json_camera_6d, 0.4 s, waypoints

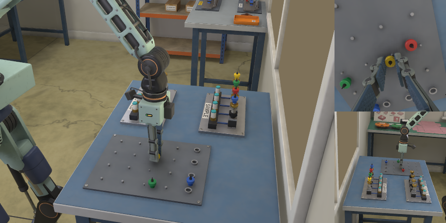R -33 118 1074, 0 86 51, 29 -49 82, 20. Base. Camera 673, 0 -86 -51
{"arm": {"position": [-0.033, 0.118, 1.074], "rotation": [-0.956, -0.148, 0.253, 0.293, -0.486, 0.823], "gripper": 0.020}, "base": [0.000, 0.000, 0.000]}

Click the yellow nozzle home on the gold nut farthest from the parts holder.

{"arm": {"position": [-0.031, 0.058, 1.075], "rotation": [-0.956, -0.144, 0.255, 0.293, -0.484, 0.825], "gripper": 0.000}, "base": [0.000, 0.000, 0.001]}
